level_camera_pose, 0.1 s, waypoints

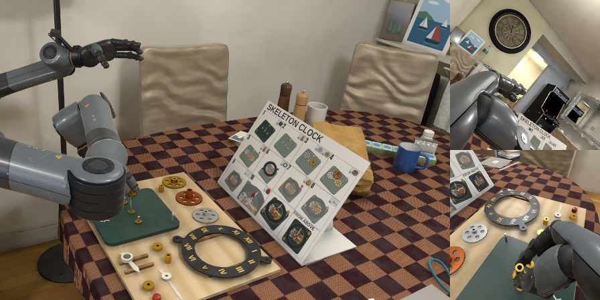R -173 631 1007, 31 84 45, 62 18 -76, 0, tips 16 35 124, 24 56 125, 6 45 66, -13 42 57. L -257 378 1305, 76 3 -65, -63 30 -72, 96, tips 17 13 122, 29 -106 123, 6 -107 125, -18 -107 121. Base. Camera 736, 5 44 90, 99 -11 0
R457658502531584545562518424000t500500500i500500500m500500500r500500500 L436594576576503435437530428096t500500500i500500500m500500500r500500500 B500500500

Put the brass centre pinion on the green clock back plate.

R457665502531584545562518424000t502508498i499492498
